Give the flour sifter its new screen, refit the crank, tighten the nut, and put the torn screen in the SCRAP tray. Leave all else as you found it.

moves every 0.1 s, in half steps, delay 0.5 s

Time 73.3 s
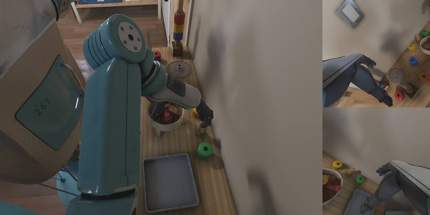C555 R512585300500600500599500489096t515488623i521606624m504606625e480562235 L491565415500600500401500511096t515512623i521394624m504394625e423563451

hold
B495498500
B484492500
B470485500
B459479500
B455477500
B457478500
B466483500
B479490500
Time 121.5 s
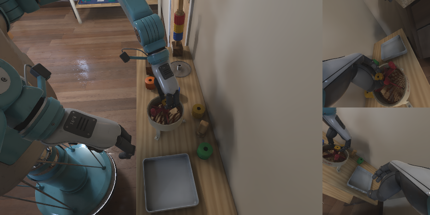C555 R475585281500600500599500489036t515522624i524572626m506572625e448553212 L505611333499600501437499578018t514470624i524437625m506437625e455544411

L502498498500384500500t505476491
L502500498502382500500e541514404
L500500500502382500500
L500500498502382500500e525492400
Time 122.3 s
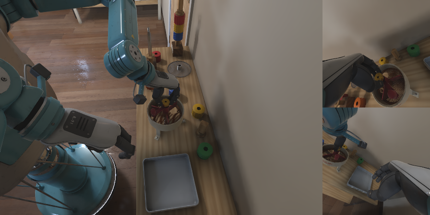C555 R475585281500600500599500489036t515522624i524572626m506572625e448553212 L505611333499600498416499445018t513471624i524438625m506437625e466548392

L500500500500406502500e498498445
L500500500500430502500e495484453
L502498500500462500500
L502496500500486500500
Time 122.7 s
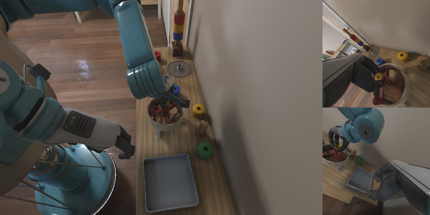C555 R475585280500600500599500489036t515522624i524572626m506572625e448553212 L505611333500600499485499401018t514470624i524438625m506437625e470543371

L502494500
hold
L500492500
Lt507476491i497513495
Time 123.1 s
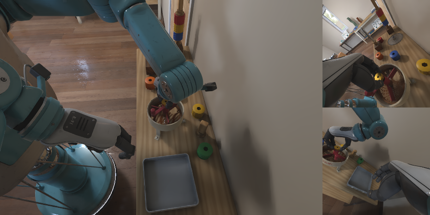C555 R475585280500600500599500489036t515522624i524572626m506572625e448553212 L505611333501600500544500410018t514470624i524438625m506437625e469542359

hold
hold
hold
hold
L502480500
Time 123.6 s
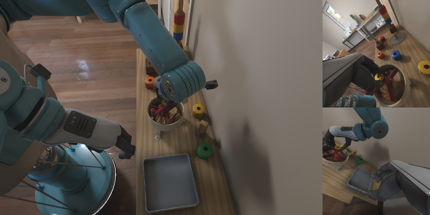C555 R475585280500600500599500489036t515522624i524572626m506572625e448553212 L505611332501600500546500411018t514470624i524437625m506437625e469541358

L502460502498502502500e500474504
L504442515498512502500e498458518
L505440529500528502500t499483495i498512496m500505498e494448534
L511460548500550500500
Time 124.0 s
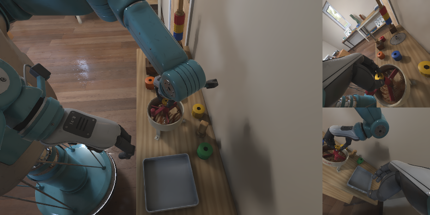C555 R475585280500600500599500489036t515522624i524572626m506572625e448553212 L505610332501600500546499411018t517470624i524436625m506438624e469541358

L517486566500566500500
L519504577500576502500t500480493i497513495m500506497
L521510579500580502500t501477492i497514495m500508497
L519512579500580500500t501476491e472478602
